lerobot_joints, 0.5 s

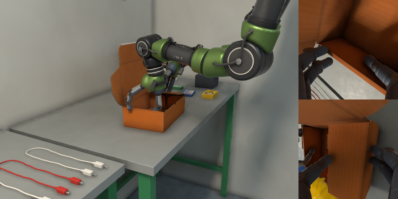R joints 7 14 69 77 -97 66, 558 -81 91, 15 63 -76, 23 -78 -59, 67, tips 0 -37 145, 12 47 147, -12 46 147. L joints -13 8 91 8 -109 37, 539 138 71, 42 17 -89, -82 -35 -46, 60, tips 0 37 145, 12 -44 145, -12 -35 147. Torso joints 710. Base. Camera 39 954 387, 47 -84 -28, -87 -49 -1
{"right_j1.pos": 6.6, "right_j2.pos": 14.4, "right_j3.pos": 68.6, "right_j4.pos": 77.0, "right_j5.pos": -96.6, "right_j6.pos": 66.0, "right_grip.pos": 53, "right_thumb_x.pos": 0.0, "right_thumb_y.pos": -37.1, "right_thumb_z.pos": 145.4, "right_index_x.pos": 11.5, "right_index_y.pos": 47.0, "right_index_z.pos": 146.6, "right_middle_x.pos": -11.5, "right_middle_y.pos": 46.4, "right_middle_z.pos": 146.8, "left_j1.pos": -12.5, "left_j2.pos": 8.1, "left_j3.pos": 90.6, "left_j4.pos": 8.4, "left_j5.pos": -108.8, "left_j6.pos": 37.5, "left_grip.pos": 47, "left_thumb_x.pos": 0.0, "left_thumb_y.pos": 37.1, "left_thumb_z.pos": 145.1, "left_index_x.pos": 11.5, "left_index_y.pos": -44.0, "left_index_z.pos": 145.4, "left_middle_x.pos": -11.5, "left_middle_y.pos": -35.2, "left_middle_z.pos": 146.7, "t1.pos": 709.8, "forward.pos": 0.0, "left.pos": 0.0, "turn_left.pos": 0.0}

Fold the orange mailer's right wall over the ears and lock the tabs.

{"right_j1.pos": -0.1, "right_j2.pos": 8.6, "right_j3.pos": 80.5, "right_j4.pos": 60.5, "right_j5.pos": -83.9, "right_j6.pos": 70.8, "right_grip.pos": 39, "right_thumb_x.pos": 0.0, "right_thumb_y.pos": -29.1, "right_thumb_z.pos": 144.8, "right_index_x.pos": 11.5, "right_index_y.pos": 38.0, "right_index_z.pos": 146.5, "right_middle_x.pos": -11.5, "right_middle_y.pos": 37.4, "right_middle_z.pos": 146.8, "left_j1.pos": -11.7, "left_j2.pos": 10.2, "left_j3.pos": 85.1, "left_j4.pos": 9.8, "left_j5.pos": -109.8, "left_j6.pos": 36.6, "left_grip.pos": 35, "left_thumb_x.pos": 0.0, "left_thumb_y.pos": 37.2, "left_thumb_z.pos": 145.1, "left_index_x.pos": 11.5, "left_index_y.pos": -0.6, "left_index_z.pos": 137.8, "left_middle_x.pos": -11.5, "left_middle_y.pos": -35.6, "left_middle_z.pos": 146.8, "t1.pos": 708.3, "forward.pos": 0.0, "left.pos": -0.1, "turn_left.pos": 0.0}
